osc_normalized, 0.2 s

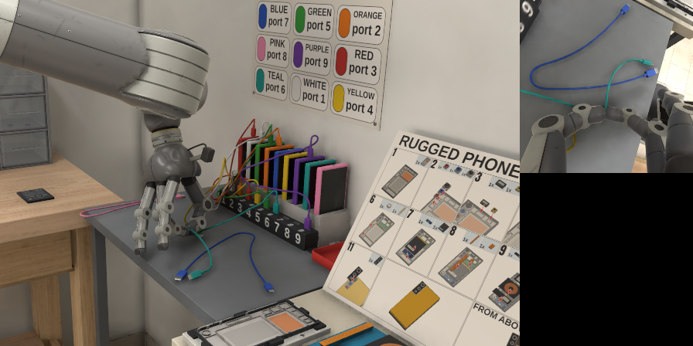R 539 -117 29, -14 -40 -91, -99 4 14, 0, tips 0 -12 158, 30 95 176, 0 8 160, -30 95 176. Base. Camera -263 -810 473, 80 53 -29, 56 -83 4

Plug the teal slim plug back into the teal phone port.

[0.047, -0.020, -0.002, 0.001, 0.001, -0.013, 1.00, 0.000, 0.000, 0.000, 0.000, 0.000, 0.000, 0.000, 0.000, 0.000, 0.000, 0.000, 0.000, 0.000, 0.000, 0.000]
